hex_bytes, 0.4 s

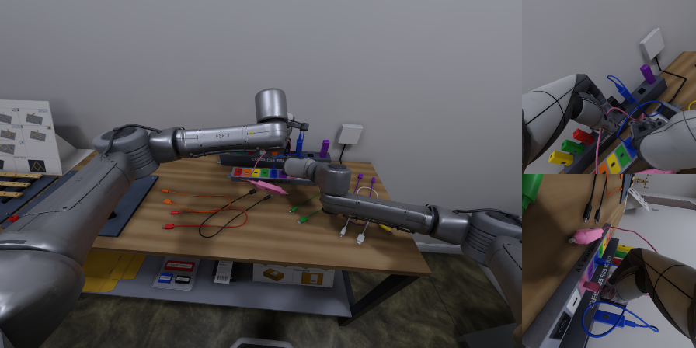R 122 478 573, 11 48 87, -99 -4 14, 0, tips 17 42 135, 18 53 135, 7 49 68, -11 47 60. L 86 375 577, 5 98 17, -33 17 -93, 0, tips 19 -45 123, 19 -56 125, 7 -48 70, -11 -46 62. Base. Head 4 42. Camera 558, 0 68 74, 100 0 0

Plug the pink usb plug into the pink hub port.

8157FA7F981780D80BFEB800800800800800800800800800800800800800800800800800800FFF800800800800800800800800800800800800800800800800800
